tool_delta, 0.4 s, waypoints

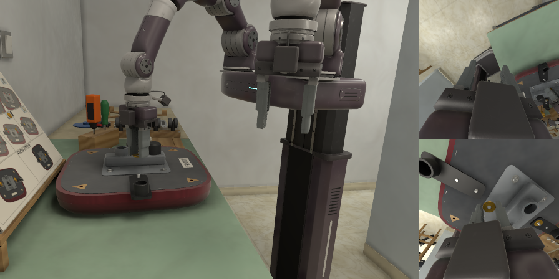R -180 231 801, 0 100 1, -84 -1 55, 30. L 122 83 491, 0 100 -1, -93 0 37, 58. Base. Camera 1156, 1 23 97, 100 -4 0

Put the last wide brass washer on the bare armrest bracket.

R528470524500501493498 L500500500 B500500500
